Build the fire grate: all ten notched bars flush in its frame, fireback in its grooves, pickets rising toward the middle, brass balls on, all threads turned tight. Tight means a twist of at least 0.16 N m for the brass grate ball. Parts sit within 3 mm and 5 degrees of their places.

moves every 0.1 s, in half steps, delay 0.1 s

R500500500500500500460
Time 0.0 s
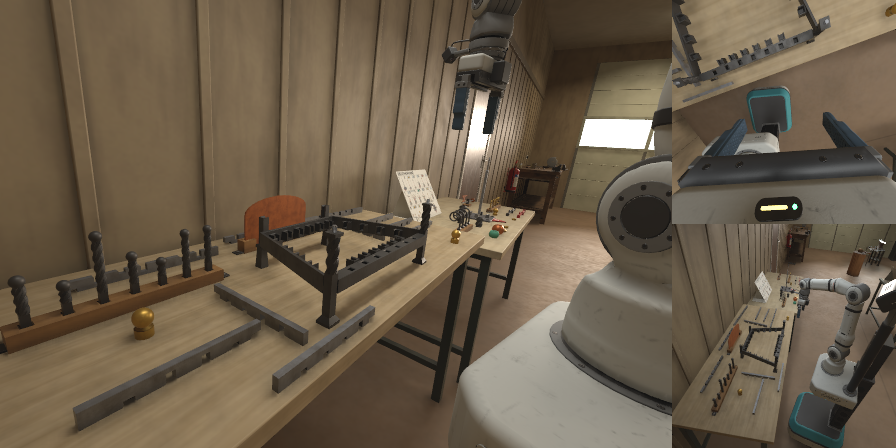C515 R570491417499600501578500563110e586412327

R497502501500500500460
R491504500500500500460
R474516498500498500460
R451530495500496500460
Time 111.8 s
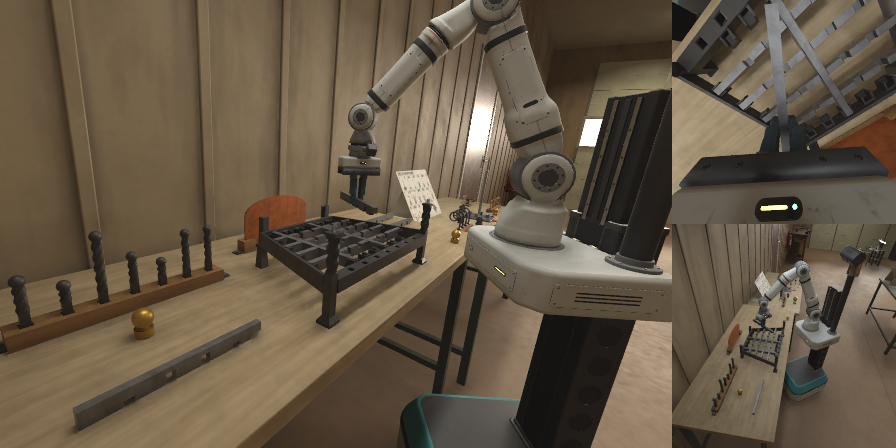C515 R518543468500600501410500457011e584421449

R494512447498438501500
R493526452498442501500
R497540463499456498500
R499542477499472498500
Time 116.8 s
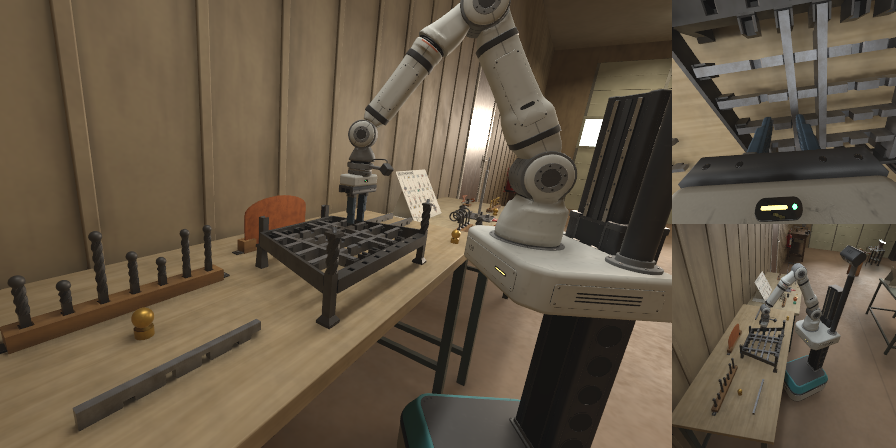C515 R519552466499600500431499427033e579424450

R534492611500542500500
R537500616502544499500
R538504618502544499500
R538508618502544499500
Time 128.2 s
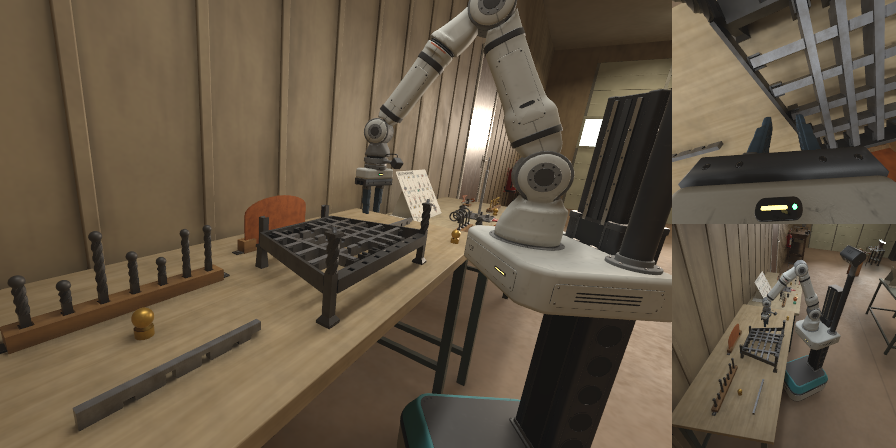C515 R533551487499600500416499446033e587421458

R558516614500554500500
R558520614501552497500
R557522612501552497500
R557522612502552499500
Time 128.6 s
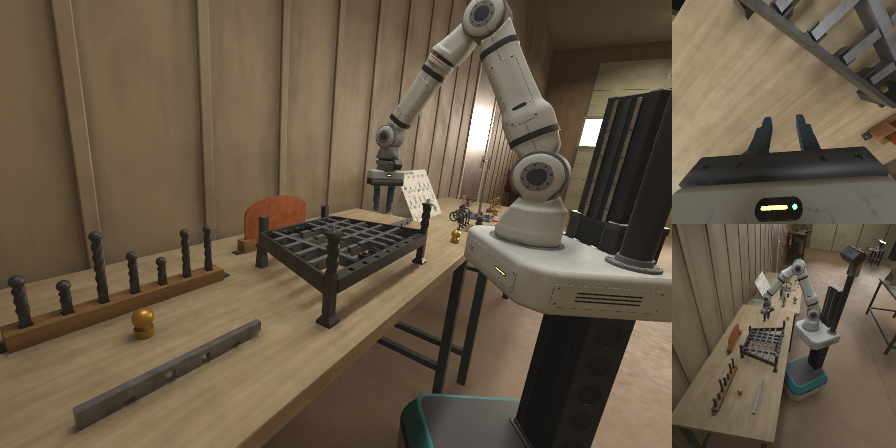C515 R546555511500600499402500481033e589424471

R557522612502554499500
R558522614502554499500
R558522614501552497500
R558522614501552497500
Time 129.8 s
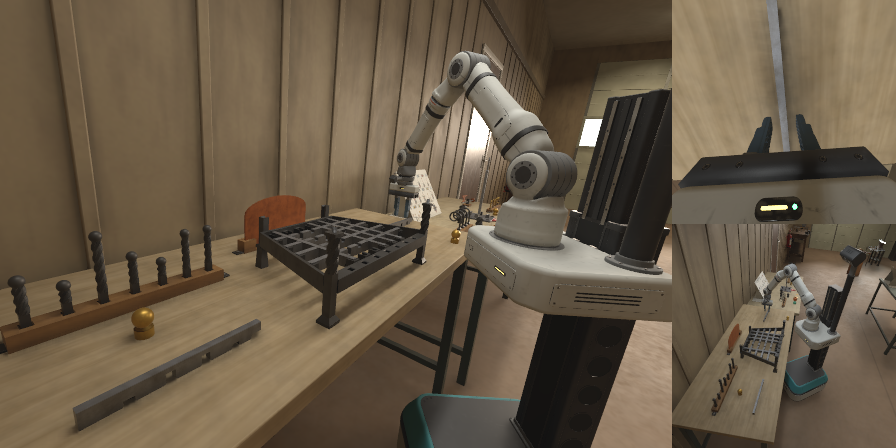C515 R573571564500600499423500563033e597444506

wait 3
R500500500
hold
hold
R500502500
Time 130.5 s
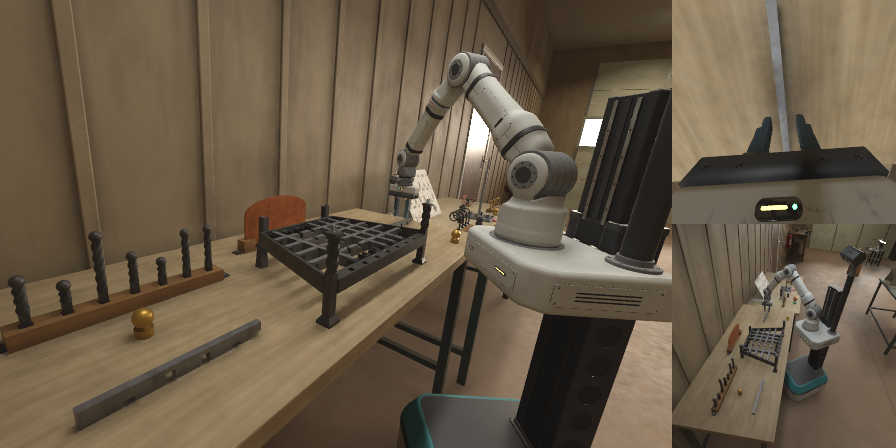C515 R573572564500600500422500563033e597444506

hold
hold
hold
R496502495
R493508492
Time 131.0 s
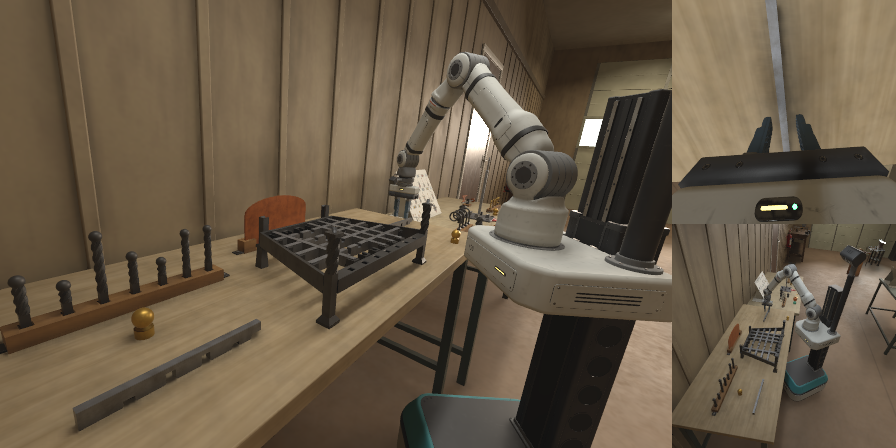C515 R573572564500600500422500563033e597444506

R488518481
R483526474
R485530480
R493530490
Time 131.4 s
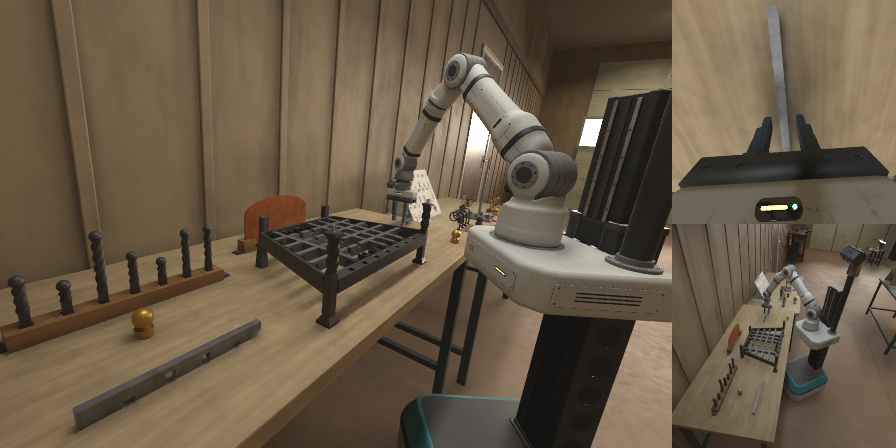C515 R570577560500600500422500563033e594446507

R499522496
R499512498
hold
hold
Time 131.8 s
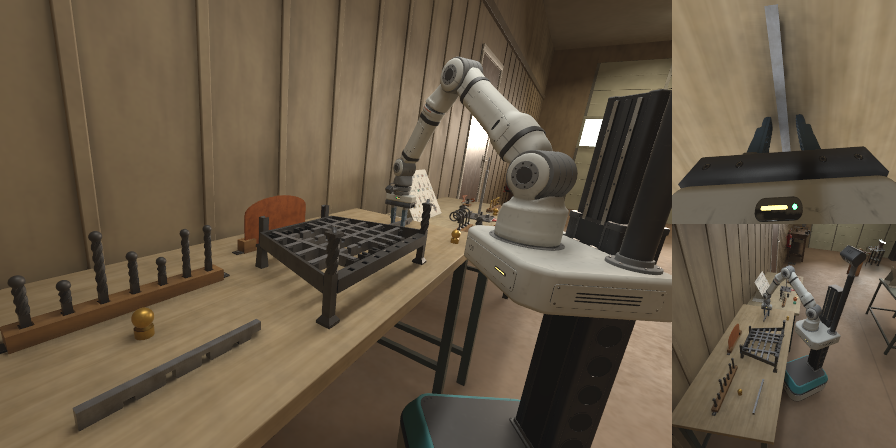C515 R570580560500600500422500563033e593448508

R500498500502500499466
hold
hold
hold
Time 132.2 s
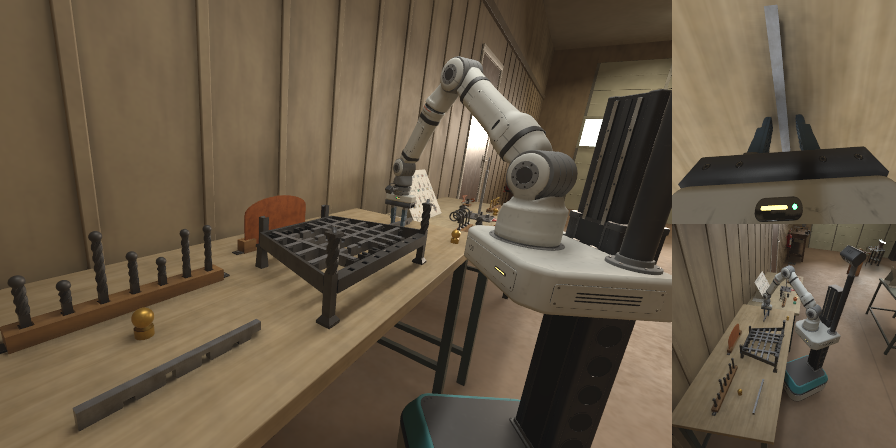C515 R569580560500600501422500563024e593447508

hold
hold
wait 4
R500496500
R497490497
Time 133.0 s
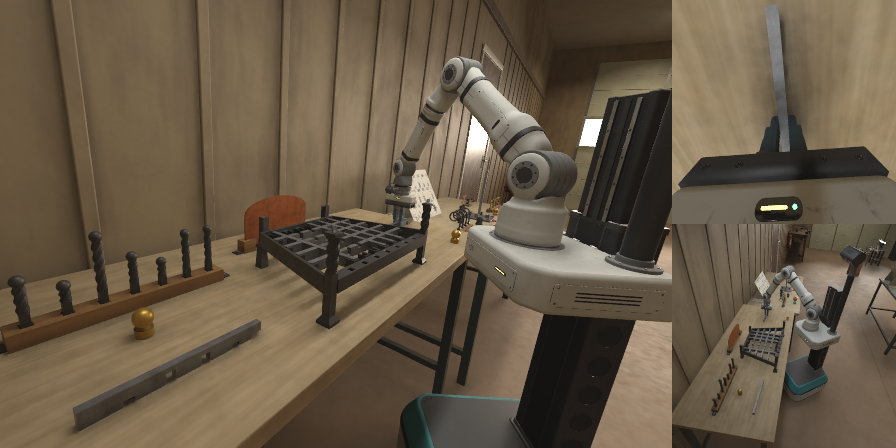C515 R570580560500600501423500563011e593447508

R489470480500506500500
R480452462500514500500
R465440438500524500500
R454442414498530501500
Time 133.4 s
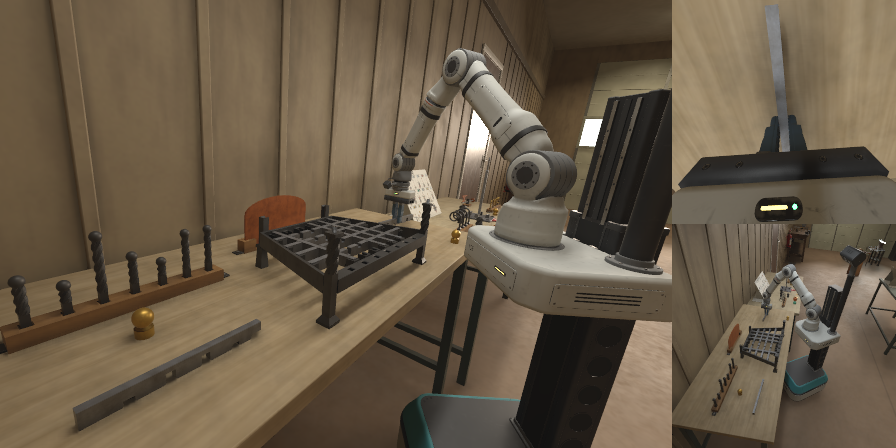C515 R565572552500600501429499571011e592441500

R447444401500534500500
R444446398500538500500
R444446396498538501500
R444446396498538501500
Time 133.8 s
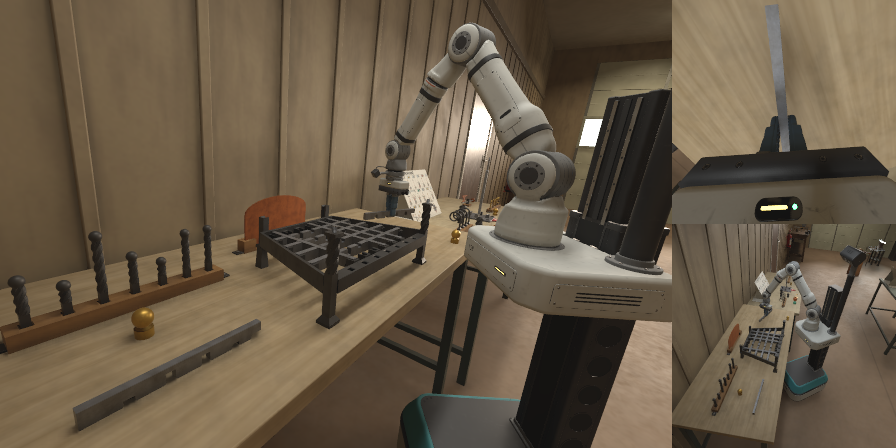C515 R553561531500600501451499587011e589430484

R444446396500538500500
R442448399500538500500
R442448399498536501500
R442450399498536501500
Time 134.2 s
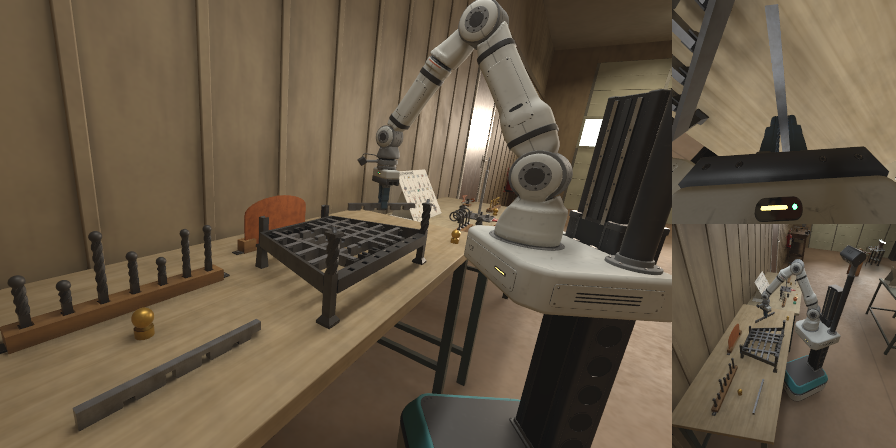C515 R541551509500600501476499597011e589423468

R442454397500538500500
R441462393500540500500
R440478391498540501500
R438492392498540501500
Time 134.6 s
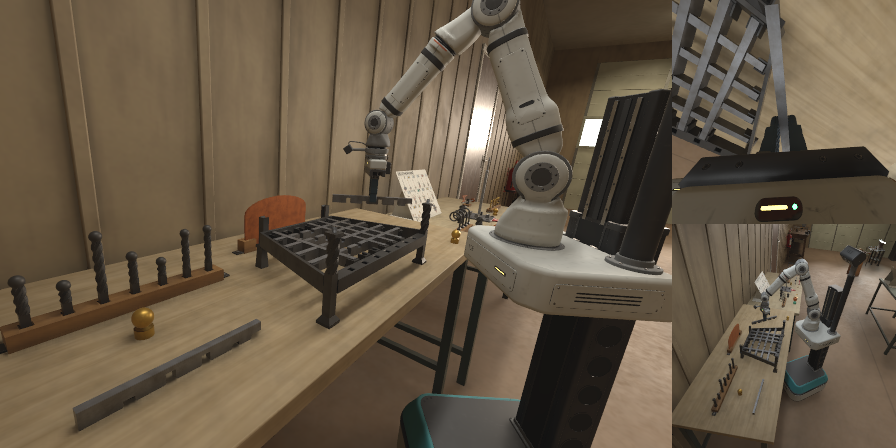C515 R529544487501600500505500600011e589420456

R436502392501540502500
R437508390501540502500
R439512387498540501500
R437514390498540501500
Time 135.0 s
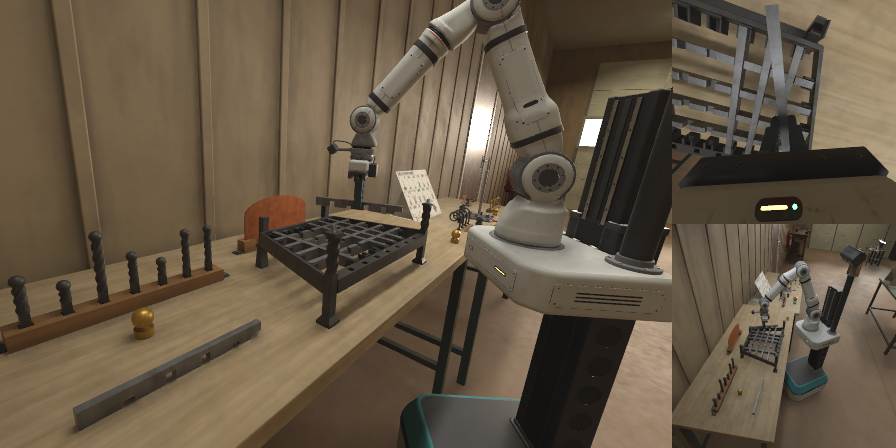C515 R516545464501600500534499594011e581422448

R436516392501540502500
R440520399501536502500
R455524420498528501500
R470528447498520501500
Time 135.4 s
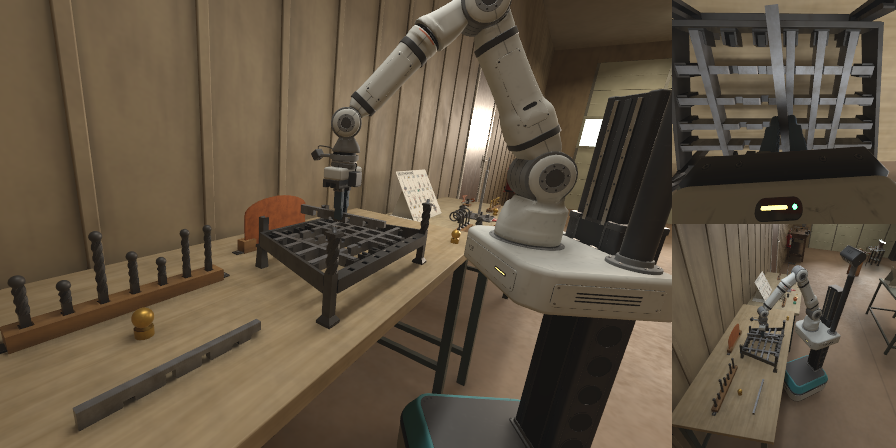C515 R504550443501600500557499582011e572427440

R483522474
R493510490
R499502498
hold
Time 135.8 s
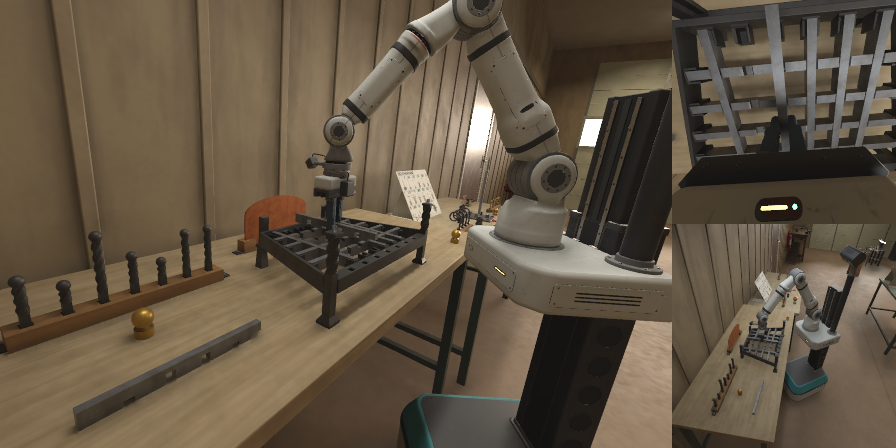C515 R502554439500600500560500580011e568429439

hold
hold
R500498500
R501502497501502502500
R503506497
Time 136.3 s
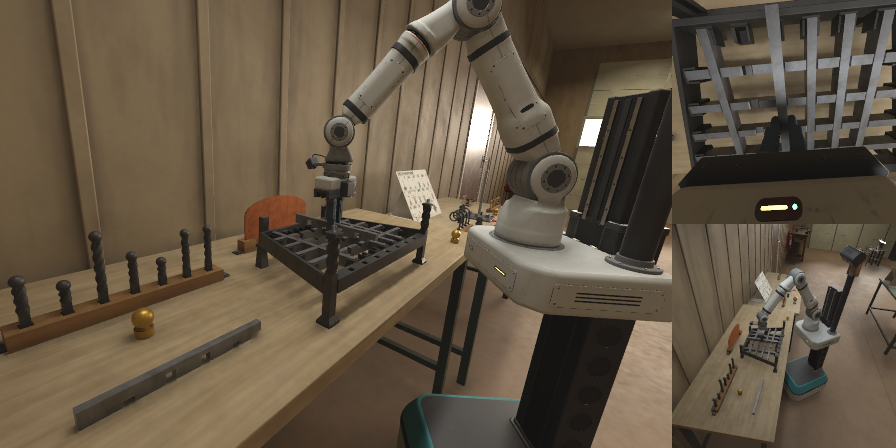C515 R502554439500600500561500579011e568429439

R503508497501500502500
R502508499
R500508500
R500508500
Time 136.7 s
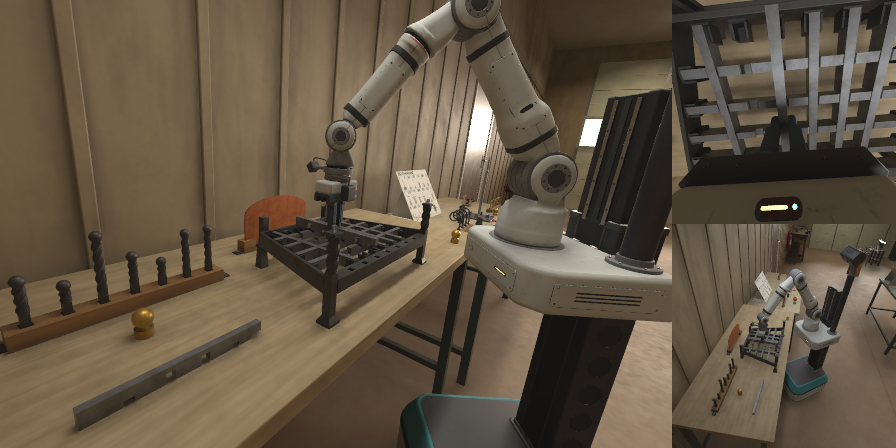C515 R503557439499600500561500579011e567430438

R500508500
R500510500
R501508502
R501508502
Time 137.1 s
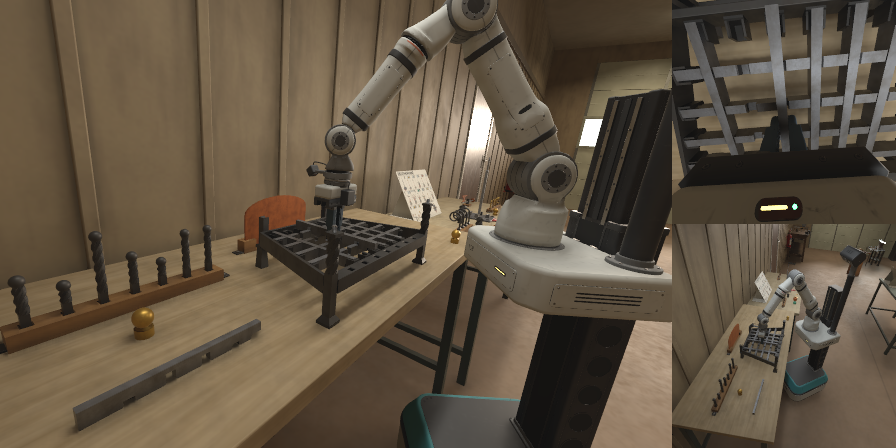C515 R503559439499600500561500580011e566431438

R501510502
R498512501
R498512501
R498512501
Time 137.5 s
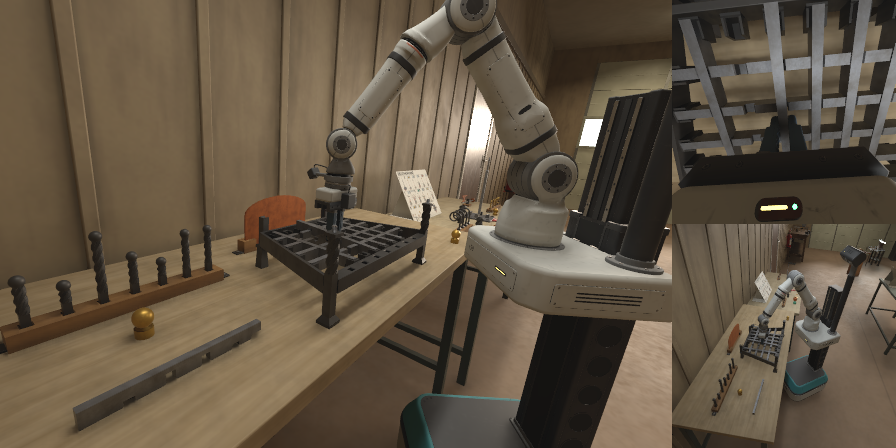C515 R503561439498600501561500580012e565432438

R498498501500500500500
R498498501499500498500
hold
hold
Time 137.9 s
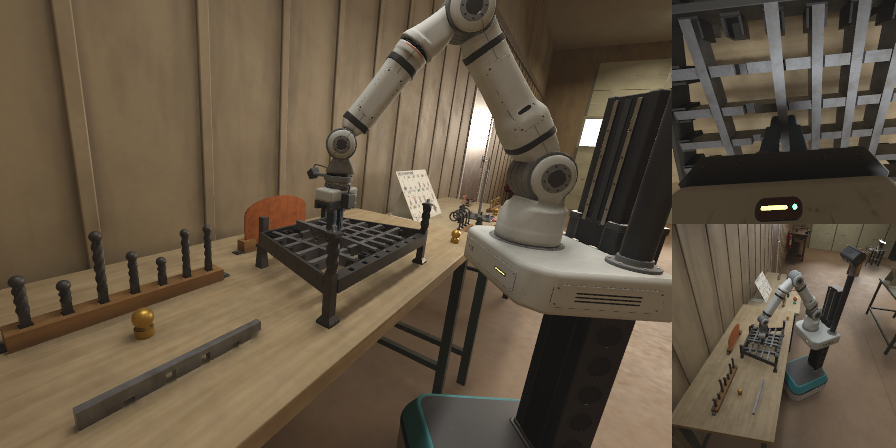C515 R503561439499600501561500579011e565432438

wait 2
R498496501497500499500
R499492503
R499482503
R498472501
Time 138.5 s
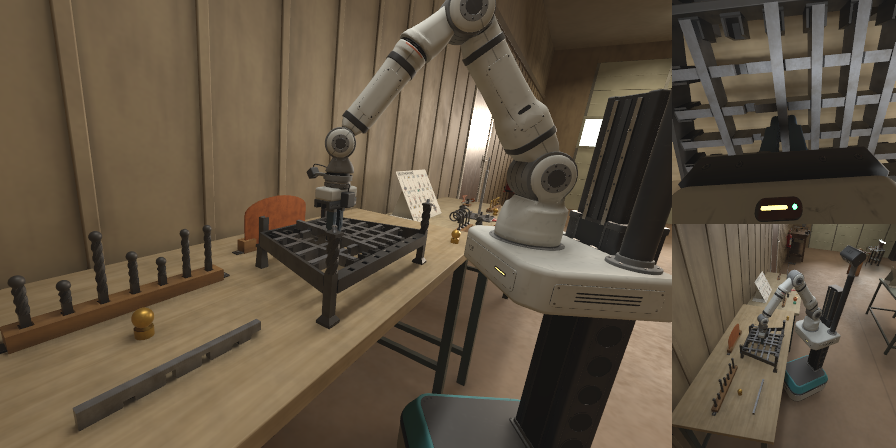C515 R503560439500600500561501579011e565431439

R498468501499500498500
R498470501496500495500
R500480500496500495500
R500488500497500497500
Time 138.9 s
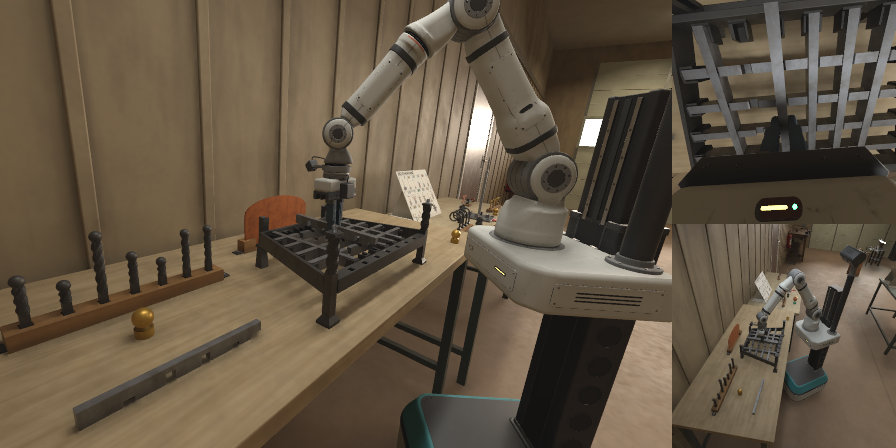C515 R502554439502600498561500580011e567430439

hold
hold
hold
R503498501
R504502501
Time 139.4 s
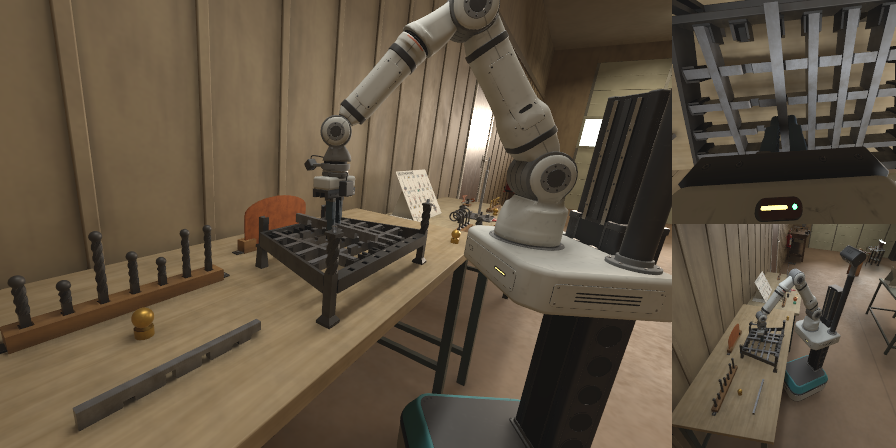C515 R502554439503600497561501579011e567430439

R506506498
R504508499
R502508499
R500508500
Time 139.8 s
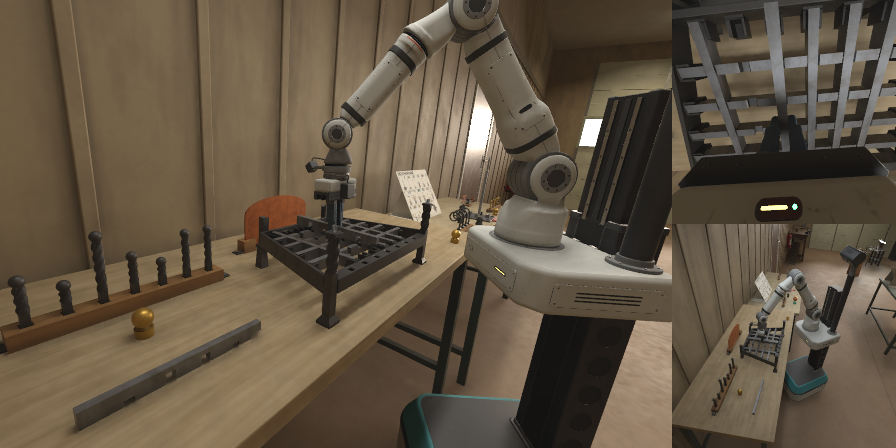C515 R503556439503600497561501579011e566431439

R502508499
R502508499
R500508500
R499508503
